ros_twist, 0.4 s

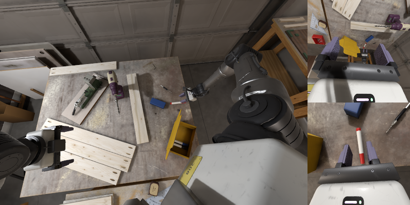R 247 -474 949, 47 47 -74, 71 -71 0, 40. L 435 129 1390, 1 -16 -99, 74 -66 11, 94. Base. Head -52 69. Camera 195 -44 1818, 22 -29 -93, -79 -62 0

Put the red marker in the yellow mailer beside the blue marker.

right_twist: {linear: {x: 0.011, y: 0.012, z: -0.028}, angular: {x: 0.00, y: 0.00, z: 0.00}}
right_gripper: {position: 0.040}
left_twist: {linear: {x: 0.000, y: 0.000, z: 0.000}, angular: {x: 0.00, y: 0.00, z: 0.00}}
left_gripper: {position: 0.094}
cmd_vel: {linear: {x: 0.000, y: 0.000}, angular: {z: 0.000}}
head: {pan: 0.00, tilt: 0.00}
